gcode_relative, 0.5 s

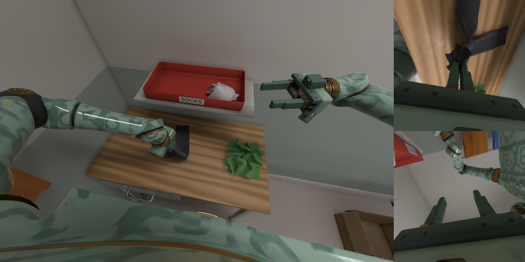R 427 -113 1292, -27 96 -1, -96 -27 2, 60. L 386 194 969, 24 -6 -97, 94 -24 25, 6. Base. Head 11 54. Camera 92 15 1554, 57 12 -81, 20 -98 0

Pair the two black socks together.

T2 G91 G1 X6.3 Y-21.9 Z70.4 A-1.2 B-5.0 C4.8 S7.1
